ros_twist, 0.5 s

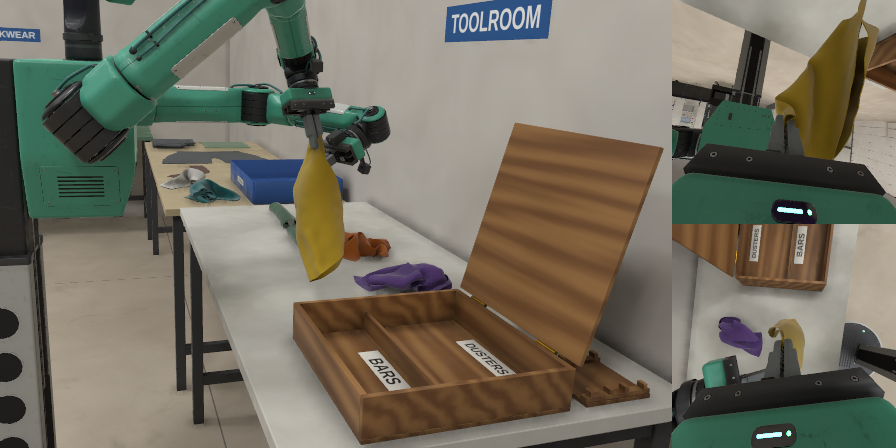R 531 -62 1206, 16 -38 -91, -95 -32 -3, 3. L 539 1 1131, -81 -30 -50, 34 -94 1, 3. Base. Camera 175 -1433 1378, 28 93 -24, 96 -28 4

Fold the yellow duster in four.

right_twist: {linear: {x: -0.022, y: 0.031, z: -0.003}, angular: {x: 0.23, y: 0.07, z: -0.56}}
right_gripper: {position: 0.001}
left_twist: {linear: {x: 0.002, y: 0.041, z: 0.008}, angular: {x: 0.03, y: -0.07, z: -0.05}}
left_gripper: {position: 0.003}
cmd_vel: {linear: {x: 0.000, y: 0.000}, angular: {z: 0.000}}
